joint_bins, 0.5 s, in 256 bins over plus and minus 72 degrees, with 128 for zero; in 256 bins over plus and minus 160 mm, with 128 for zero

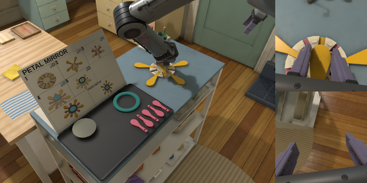R joints 5 60 -26 101 -58 -19 -131, 403 -342 136, 22 29 -93, 74 -67 -3, 94. L joints 41 50 -108 98 15 -35 -106, 419 204 47, 60 -22 -77, -34 -94 0, 40. Torso joints 663. Base. Camera -431 747 813, 64 -30 -71, -42 -91 0

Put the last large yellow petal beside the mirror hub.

128 128 128 128 128 128 128 255 134 115 138 110 107 136 140 83 128 128 128 128
